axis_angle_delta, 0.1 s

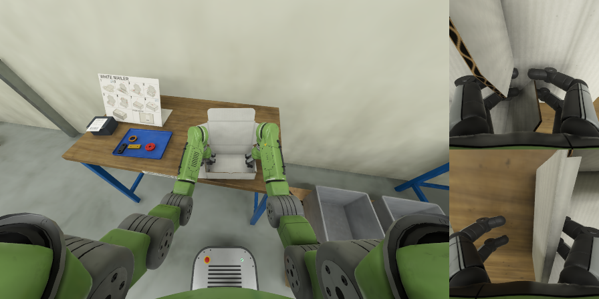R 547 -179 26, 0 0 -100, 3 100 0, 51, tips 18 -35 134, 18 33 133, -18 32 133, -18 -35 133. L 587 114 -4, 10 -2 -99, 3 100 -1, 12, tips 18 12 124, 18 -16 125, -18 -15 129, -18 11 128. Base. Head 0 52. Camera 104 2 726, 62 0 -79, 0 -100 0

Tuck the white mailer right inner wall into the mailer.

right position: 0.2 -0.9 -1.2; rotation: 0.43 -0.88 -0.22 0.3; gripper: 3.6; thumb: 0.0 0.0 0.0; index: 0.0 -1.8 -0.6; middle: 0.0 -1.6 -0.5; ring: 0.0 0.0 0.0
left position: -0.4 0.5 -2.0; rotation: 0.97 0.23 0.01 0.7; gripper: 1.6; thumb: 0.0 0.4 0.5; index: 0.0 0.1 0.4; middle: 0.0 0.0 0.1; ring: 0.0 0.3 0.2
base: 0.0 0.0 0.0
